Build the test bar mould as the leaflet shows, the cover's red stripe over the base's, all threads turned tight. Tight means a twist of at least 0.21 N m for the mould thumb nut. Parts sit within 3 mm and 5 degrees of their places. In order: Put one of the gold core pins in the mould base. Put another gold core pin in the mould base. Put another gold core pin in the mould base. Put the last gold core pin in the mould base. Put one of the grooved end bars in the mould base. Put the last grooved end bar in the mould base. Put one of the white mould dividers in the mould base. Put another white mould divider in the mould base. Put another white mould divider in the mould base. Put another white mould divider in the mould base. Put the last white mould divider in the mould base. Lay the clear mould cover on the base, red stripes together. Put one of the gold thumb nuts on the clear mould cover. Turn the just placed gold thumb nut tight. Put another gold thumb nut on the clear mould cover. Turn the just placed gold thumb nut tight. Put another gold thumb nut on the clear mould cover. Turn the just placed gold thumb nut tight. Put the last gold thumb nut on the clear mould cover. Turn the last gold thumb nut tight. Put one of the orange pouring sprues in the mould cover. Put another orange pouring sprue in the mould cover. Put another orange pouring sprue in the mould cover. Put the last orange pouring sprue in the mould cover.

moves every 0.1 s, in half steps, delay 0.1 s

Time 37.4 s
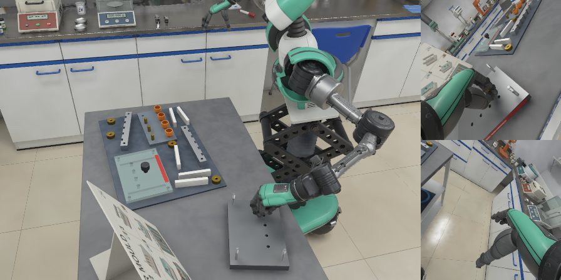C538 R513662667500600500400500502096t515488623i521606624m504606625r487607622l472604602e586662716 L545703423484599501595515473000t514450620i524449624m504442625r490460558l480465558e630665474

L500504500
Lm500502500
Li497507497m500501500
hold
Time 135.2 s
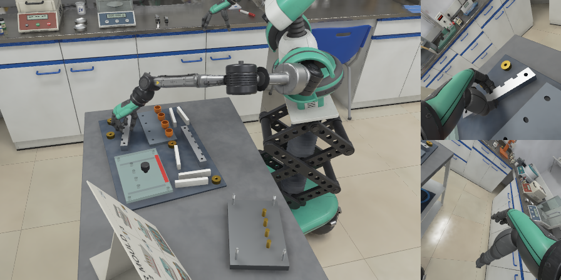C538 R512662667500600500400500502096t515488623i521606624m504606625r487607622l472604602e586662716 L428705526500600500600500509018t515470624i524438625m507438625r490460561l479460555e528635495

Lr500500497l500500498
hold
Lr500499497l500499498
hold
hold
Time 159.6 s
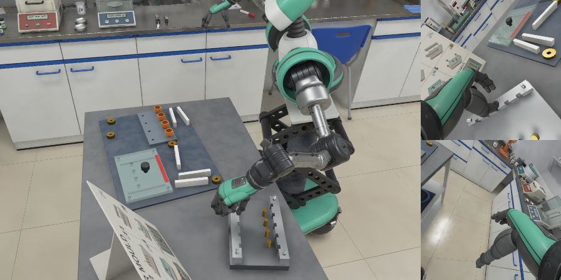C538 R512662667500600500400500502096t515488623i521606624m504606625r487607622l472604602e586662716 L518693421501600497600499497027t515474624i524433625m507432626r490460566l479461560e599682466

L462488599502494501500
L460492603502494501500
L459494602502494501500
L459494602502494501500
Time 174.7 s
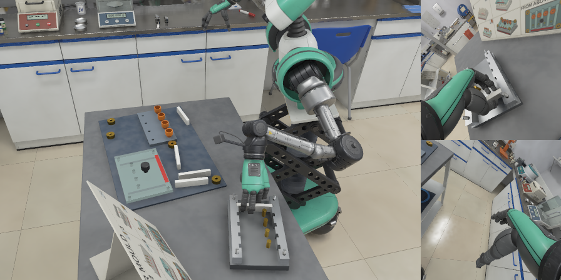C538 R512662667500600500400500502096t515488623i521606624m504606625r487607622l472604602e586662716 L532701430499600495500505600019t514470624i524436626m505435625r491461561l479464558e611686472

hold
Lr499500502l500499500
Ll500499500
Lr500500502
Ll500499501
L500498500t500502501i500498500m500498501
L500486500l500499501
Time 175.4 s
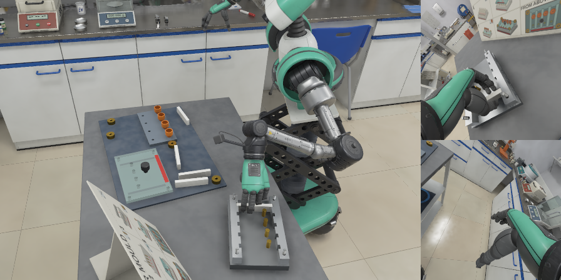C538 R512662667500600500400500502096t515488623i521606624m504606625r487607622l472604602e586662716 L532701430499600495500505600019t515471624i524436626m506436625r490460566l479462559e611686472

L499474502t500501500m500498500e495488491
L493462510502502501500
L486456522502506501500
L471458546500514500500
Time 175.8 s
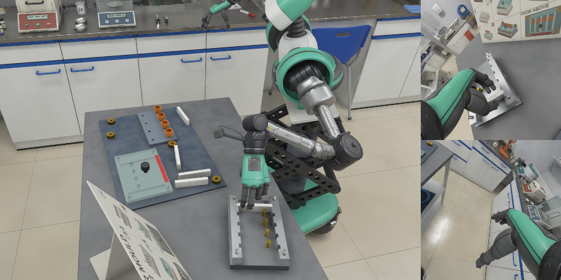C538 R512662667500600500400500502096t515488623i521606624m504606625r487607622l472604602e586662716 L531696431499600496501504600023t515472624i524434626m506434625r490460566l479461560e610684470

L457466571500520500500
L445476587500524500500
L443482593503526499500e466472479
L442486595503526499500e464466478
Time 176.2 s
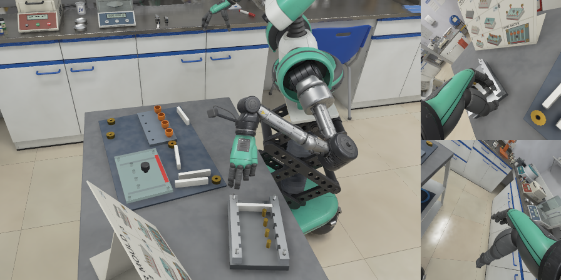C538 R512662667500600500400500502096t515488623i521606624m504606625r487607622l472604602e586662716 L523690446498600495515505599023t515472624i524434626m506434625r490460566l479461560e605682468

L443488597503526499500e457462477
L444490600502528501500e457458479
L444494600503528499500
L446496601503528499500
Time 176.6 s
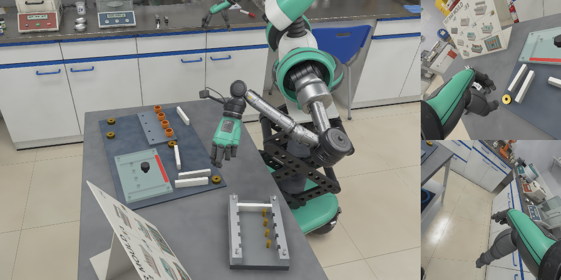C538 R512662667500600500400500502096t515488623i521606624m504606625r487607622l472604602e586662716 L510688468499600497536504593023t515472624i524434626m506434625r490460566l479461560e594671462

L448496602502528501500
L450498602502528501500
L450498602502528501500
L451500603503528499500
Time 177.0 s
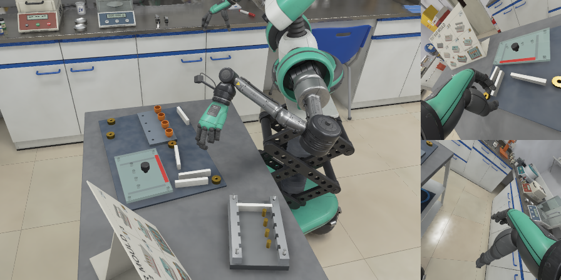C538 R512662667500600500400500502096t515488623i521606624m504606625r487607622l472604602e586662716 L501687489499600497553504585023t515472624i524434626m506434625r490460566l479461560e581655460

L453500604504528500500
L457502606504528500500e428410526
L458504608502528501500
L460508609503528499500
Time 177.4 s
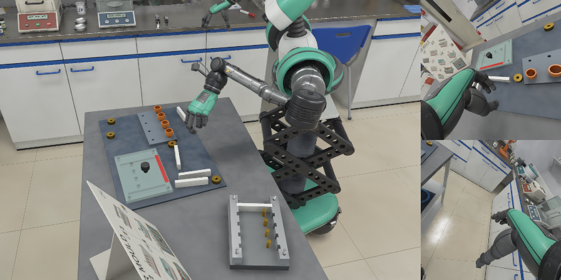C538 R512662667500600500400500502096t515488623i521606624m504606625r487607622l472604602e586662716 L492688510499600497568503573023t515472624i524434626m506434625r490460566l479461560e567636465

L460508609503528499500
L460508609504528500500
L462512608504528502500e427462558
L465516607504528502500e432474558
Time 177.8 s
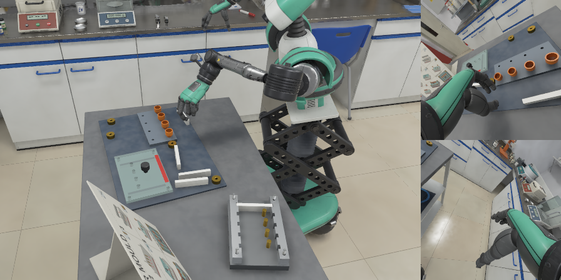C538 R512662667500600500400500502096t515488623i521606624m504606625r487607622l472604602e586662716 L485690532500600498581501559023t515472624i524434626m506434625r490460566l479461560e551624477

L467520603502528501500e433482560
L470524590503524499500
L478526571502518501500
L488532543502510501500
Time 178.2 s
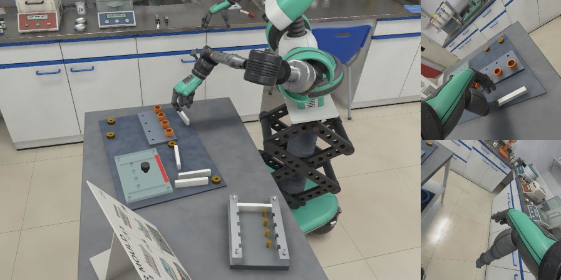C538 R512662667500600500400500502096t515488623i521606624m504606625r487607622l472604602e586662716 L480694548501600498589500546023t515472624i524434626m506434625r490460566l479461560e542621486

L494530519
L496520505502502501500
L497508501
hold
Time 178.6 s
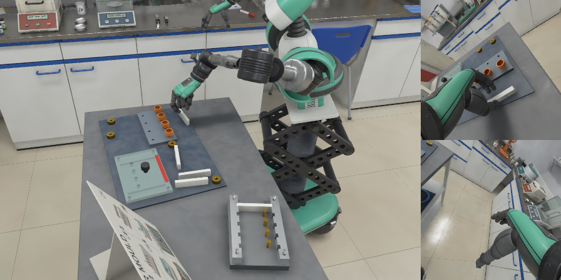C538 R512662667500600500400500502096t515488623i521606624m504606625r487607622l472604602e586662716 L479699552500600499590501543023t515472624i524434626m506434625r490460566l479461560e537622491

hold
hold
L501510498
L503522499502500501500
L503526499
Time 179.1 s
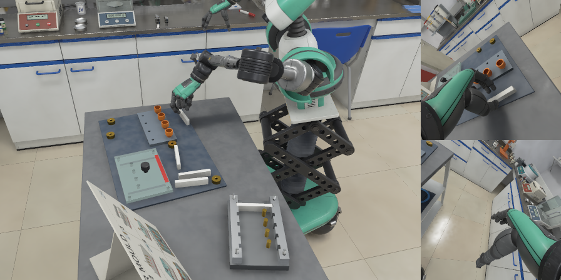C538 R512662667500600500400500502096t515488623i521606624m504606625r487607622l472604602e586662716 L479702552500600499590501543023t515472624i524434626m506434625r490460566l479461560e536623491

L500522500
L500514500
L500510500
hold
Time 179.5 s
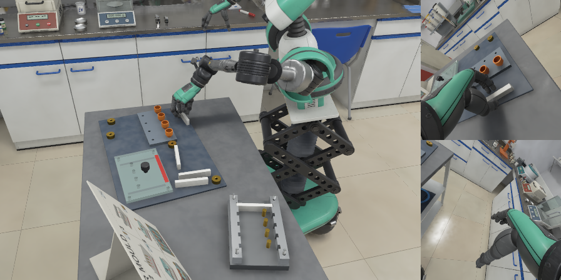C538 R512662667500600500400500502096t515488623i521606624m504606625r487607622l472604602e586662716 L479705552500600500590501543023t515472624i524434626m506434625r490460566l479461560e535624491

hold
hold
Lt500497500i500503500m500503500
Lt500495500i500506500m500505500
hold
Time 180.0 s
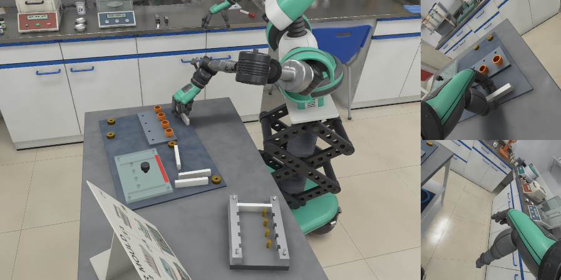C538 R512662667500600500400500502096t515488623i521606624m504606625r487607622l472604602e586662716 L479705552500600500590500543018t515470624i524437626m506437625r490460566l479461560e535624491

Lt500496500i500506500m500505500
Lt500496500i500506500m500505500
Lt500496500i500506500m500505500
Lt500501500i499501499m500505500
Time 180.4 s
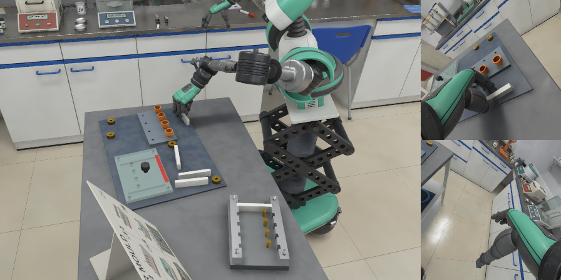C538 R512662667500600500400500502096t515488623i521606624m504606625r487607622l472604602e586662716 L479705552500600500590501543009t515467625i525443626m506442626r490460566l479461560e535624491

Lt501492498i498505498m500503499
Lt502478492i497511496m499508495r500499498l500499498
Lt504466485i497516494m499513492r500500497l501500497
Lt504466483i497518492m499514491l501500497
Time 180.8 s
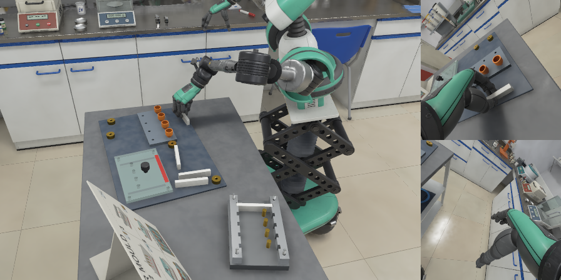C538 R512662667500600500400500502096t515488623i521606624m504606625r487607622l472604602e586662716 L479705552500600500590500543006t515465624i524444626m506443625r490460564l479461558e535624491

Lt504466484i496519492m499516492r500500497l501500498
Lr500500497l500500498
Lt505466483i494517492m498517491r500500497l500500498
Li497518492r500500497l500500498
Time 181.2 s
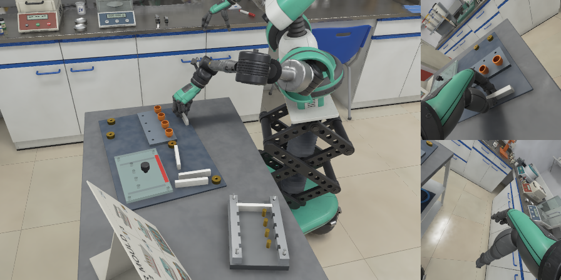C538 R512662667500600500400500502096t515488623i521606624m504606625r487607622l472604602e586662716 L479705552500600500590501543006t513464624i521444626m505443625r491460561l479461555e535624491

hold
Lt506467484i501520491m503515492r499500498l502502502
Li503521491m503514492
Lt503467484l502502503
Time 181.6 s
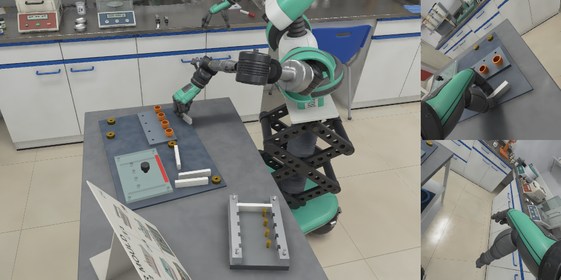C538 R512662667500600500400500502096t515488623i521606624m504606625r487607622l472604602e586662716 L479705552500600500590501543005t516465624i516444626m506445625r490460559l480462555e535624491

Lt502467484m499513493l502502503
Lt501468484
Lm502512493
hold
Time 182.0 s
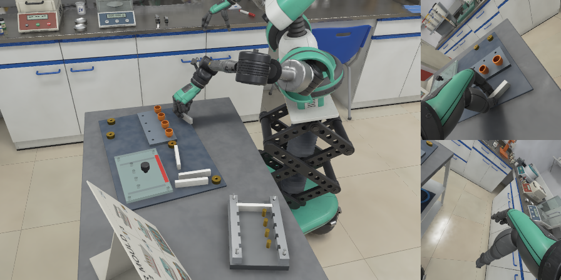C538 R512662667500600500400500502096t515488623i521606624m504606625r487607622l472604602e586662716 L479705552500600500590501543005t516464624i517443626m506445624r490460559l481464558e535624491

hold
hold
Ll500500501
hold
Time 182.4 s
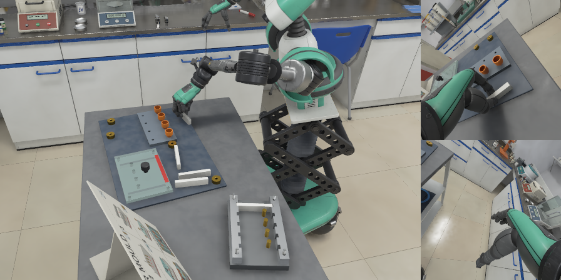C538 R512662667500600500400500502096t515488623i521606624m504606625r487607622l472604602e586662716 L479705552500600500590501543005t515466624i518445625m508445624r490460559l481464558e535624491

hold
L501488498
L503476493
L508472475500496500500
L514474456500490500500
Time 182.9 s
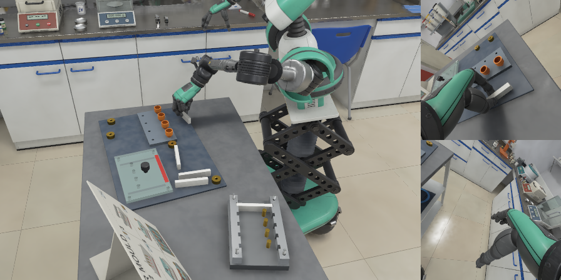C538 R512662667500600500400500502096t515488623i521606624m504606625r487607622l472604602e586662716 L479703551500600500590500543006t515466624i518445625m508445624r490460558l480465558e538623489

L520476433500486500500
L525474417500482500500e558516440
L530478404498480499500e568528433
L533480399498478499500
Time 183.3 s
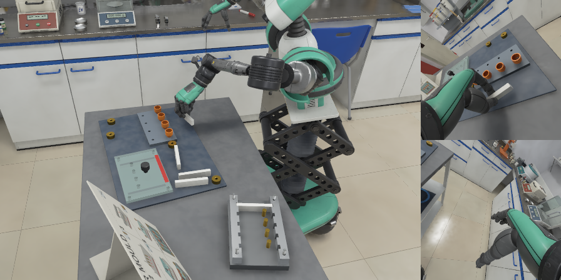C538 R512662667500600500400500502096t515488623i521606624m504606625r487607622l472604602e586662716 L483698537499600500585501553006t515466624i518445625m508445624r490460558l480465558e549626477

L534482395498478499500
L534482395498478499500
L536486396498478499500
L538486397498476499500
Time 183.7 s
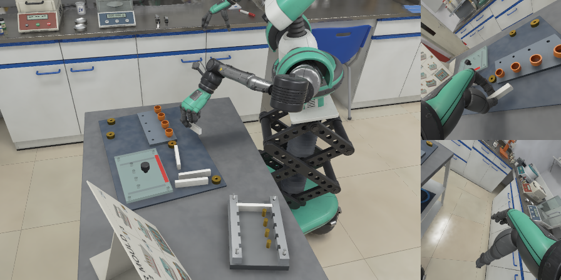C538 R512662667500600500400500502096t515488623i521606624m504606625r487607622l472604602e586662716 L490694516499600499576501565006t515466624i518445625m508445624r490460558l480465558e565636465

L540488395498476499500
L542488396498478499500
L544490397498478499500
L544490397498476499500
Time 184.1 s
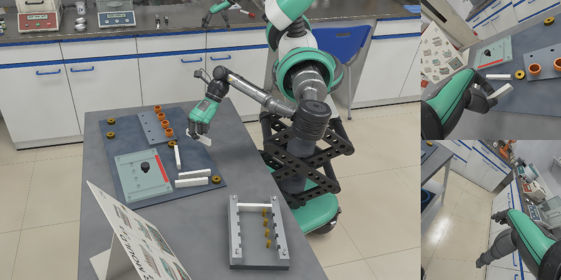C538 R512662667500600500400500502096t515488623i521606624m504606625r487607622l472604602e586662716 L497692495499600500565501576006t515466624i518445625m508445624r490460558l480465558e582657460

L546490398496476498500e561588509
L548490399496476498500e557572514
L552492398496478498500e553560518
L554494399498478499500e552554520
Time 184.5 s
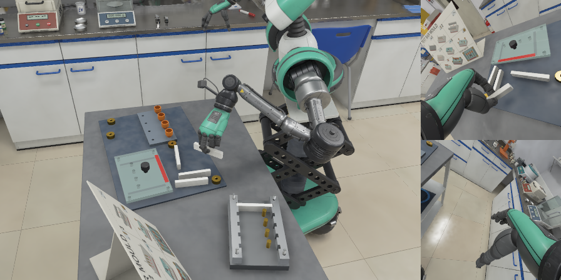C538 R512662667500600500400500502096t515488623i521606624m504606625r487607622l472604602e586662716 L505690478499600499554501584006t515466624i518445625m508445624r490460558l480465558e591670462

L554492399498476499500
L555492402498476499500
L557494403496478498500
L559496403496478498500
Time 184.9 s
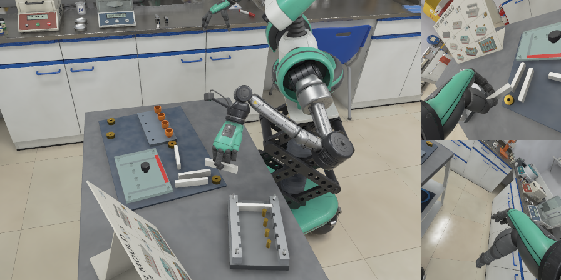C538 R512662667500600500400500502096t515488623i521606624m504606625r487607622l472604602e586662716 L517689455500600499538501592006t515466624i518445625m508445624r490460558l480465558e602682467

L559496403496478498500
L561498404498476499500e527512514
L560500406498478499500e526506511
L558504410498478499500e522506509
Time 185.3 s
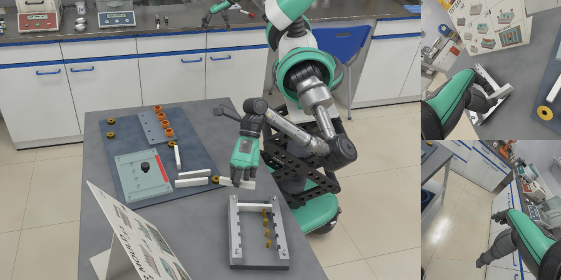C538 R512662667500600500400500502096t515488623i521606624m504606625r487607622l472604602e586662716 L528688436500600499524501597006t515466624i518445625m508445624r490460558l480465558e607685470

L550508424498482499500e517506507
L541510439498486499500
L525518461498490499500
L513522480
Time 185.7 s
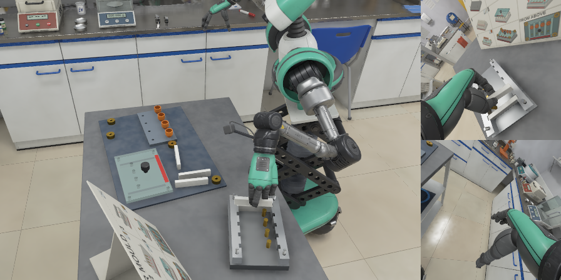C538 R512662667500600500400500502096t515488623i521606624m504606625r487607622l472604602e586662716 L537690422501600498513501599006t515466624i518445625m508445624r490460558l480465558e610686471

L505516493
L501506498
hold
hold
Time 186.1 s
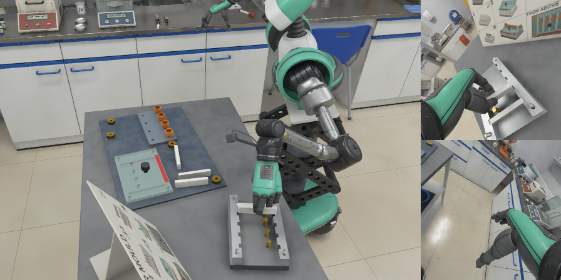C538 R512662667500600500400500502096t515488623i521606624m504606625r487607622l472604602e586662716 L538693420501600498511502599006t515466624i518445625m508445624r490460558l480465558e611687472

hold
L502502501499498506500
L502506501500496511500
L502506501
L500506500
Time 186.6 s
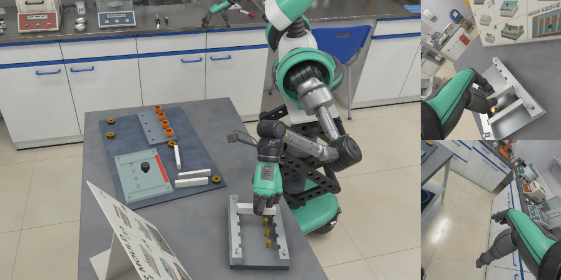C538 R512662667500600500400500502096t515488623i521606624m504606625r487607622l472604602e586662716 L538694420496600498509503600006t515466624i518445625m508445624r490460558l480465558e612689473

L500510500500498500500
L500512500
L501508498
hold
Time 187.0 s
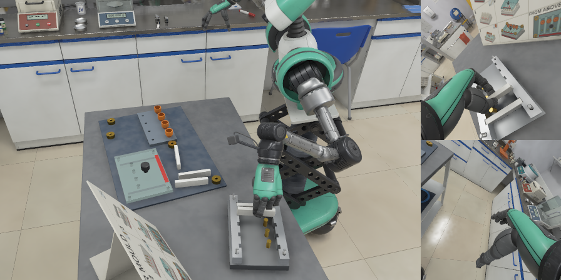C538 R512662667500600500400500502096t515488623i521606624m504606625r487607622l472604602e586662716 L538696420496600498508502600006t515466624i518445625m508445624r490460558l480465558e612690474

hold
hold
L500508500500502500500
L500516500
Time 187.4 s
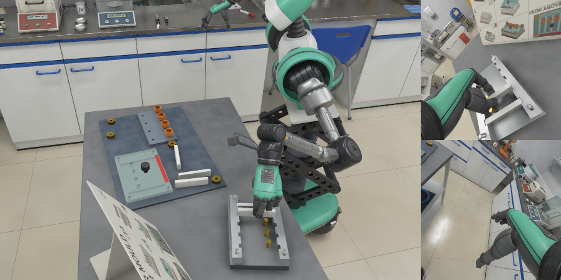C538 R512662667500600500400500502096t515488623i521606624m504606625r487607622l472604602e586662716 L538696420496600498508502600006t515466624i518445625m508445624r490460558l480465558e612690474

L502520501
L502518501
L500514500
L500510500
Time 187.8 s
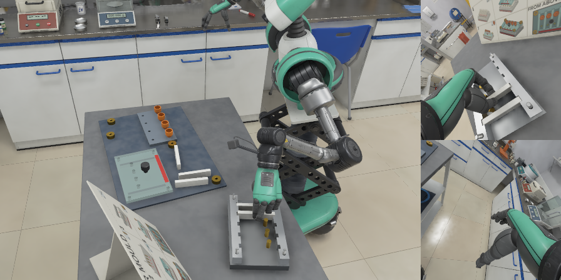C538 R512662667500600500400500502096t515488623i521606624m504606625r487607622l472604602e586662716 L538700420496600498509502600006t515466624i518445625m508445624r490460558l480465558e613691475

L500504500
hold
hold
Lt501482494i501510497m499507497
Lt500499500i500499500m500501500l500499500
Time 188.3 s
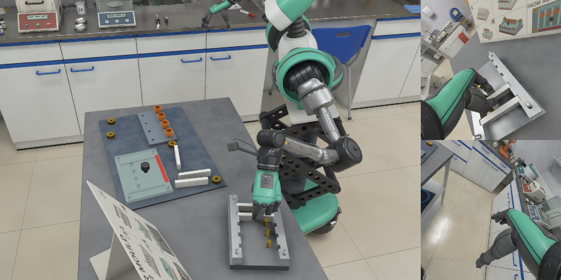C538 R512662667500600500400500502096t515488623i521606624m504606625r487607622l472604602e586662716 L538701420496600498509502600006t515466624i518445625m508445624r490460558l480465558e613691476

Lt500501500i500499500m499499500l500499500
Lt500501499i500499499m499499499l501500500
Lt500501499i500498499m500498499l501501500
Lt500502500i500497500m500497500r500500501
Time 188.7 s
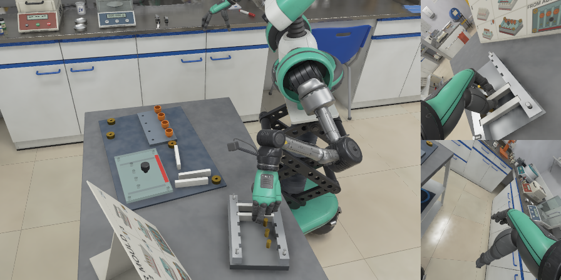C538 R512662667500600500400500502096t515488623i521606624m504606625r487607622l472604602e586662716 L538701420496600498509502600011t515469624i518443625m507443625r490460558l479464558e613691476

Lt500504500i501493500m500494500r500500502l500499500
Lt500502500i502494500r500499504l500498502
Lt501500500i503496500m500497500r500499504l500497501
Lt500499500r500500504l500498501
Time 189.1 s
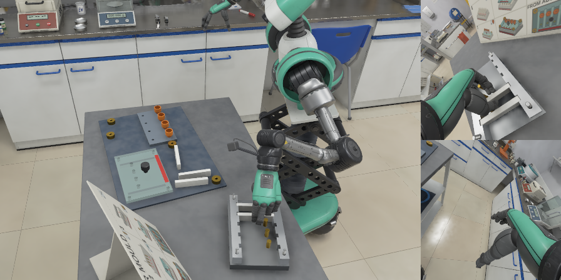C538 R512662667500600500400500502096t515488623i521606624m504606625r487607622l472604602e586662716 L538701420496600498509502600019t515472624i520438625m507437625r490460561l479463559e613691476

Lt500499500i503499500r500501503
Lr500500502l500499500
Lr500500502
L500500500
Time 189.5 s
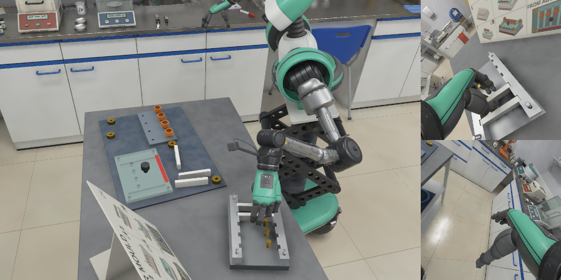C538 R512662667500600500400500502096t515488623i521606624m504606625r487607622l472604602e586662716 L538701420496600498509502600019t515471624i524436625m507436625r490460566l478461559e613691476

hold
L500498500t500502500i500498500m499498500
L500488500
L499474502t500501500
L492464508500504500500e493482486
